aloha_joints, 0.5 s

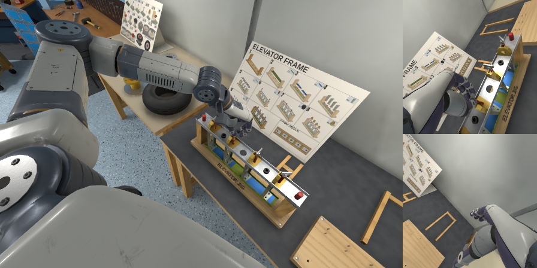R joints 115 90 -66 108 -86 102 -161, 391 -469 557, 0 0 -100, 100 0 0, 96, tips 15 -12 123, 21 106 124, 4 106 125, -13 107 122, -28 104 102. L joints 95 57 -111 117 74 -39 18, 494 154 227, -1 1 -100, -66 75 1, 4, tips 17 -41 122, 24 -64 125, 6 -55 123, -9 -40 65, -21 -39 58. Torso joints 860. Base. Camera 112 42 705, 51 34 -79, 56 -83 0
[1.661, 0.993, -1.933, 2.048, 1.294, -0.679, 0.318, 0.04, 0.017, -0.041, 0.122, 0.024, -0.064, 0.125, 0.006, -0.055, 0.123, -0.009, -0.040, 0.065, -0.021, -0.039, 0.058, 2.004, 1.566, -1.144, 1.882, -1.506, 1.774, -2.818, 1.00, 0.015, -0.012, 0.123, 0.021, 0.106, 0.124, 0.004, 0.106, 0.125, -0.013, 0.107, 0.122, -0.028, 0.104, 0.102, 0.860, 0.000, 0.000, 0.000]

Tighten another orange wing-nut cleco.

[1.560, 0.908, -1.800, 1.771, 2.024, -0.892, -0.927, 0.00, 0.020, -0.075, 0.102, 0.020, -0.041, 0.116, 0.005, -0.038, 0.113, -0.010, -0.040, 0.059, -0.021, -0.040, 0.054, 1.997, 1.577, -1.151, 1.888, -1.506, 1.761, -2.822, 1.00, 0.015, -0.012, 0.123, 0.021, 0.106, 0.124, 0.004, 0.106, 0.125, -0.013, 0.107, 0.122, -0.028, 0.104, 0.102, 0.864, 0.000, 0.000, 0.000]
